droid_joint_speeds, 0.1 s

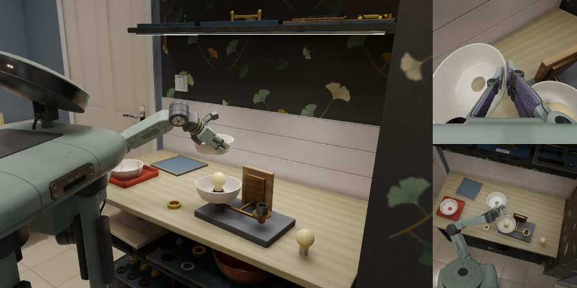R joints -26 99 53 112 107 86 -31, 711 -299 1072, 62 -48 -61, -72 -65 -22, 6. Torso joints 538. Base. Camera -504 -594 1455, 93 24 -29, 26 -97 1

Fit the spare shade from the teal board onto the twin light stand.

[0.26, 0.16, -0.08, 0.11, -0.21, 0.02, -0.11, 1.00, 0.000, 0.000, 0.000, 0.00]
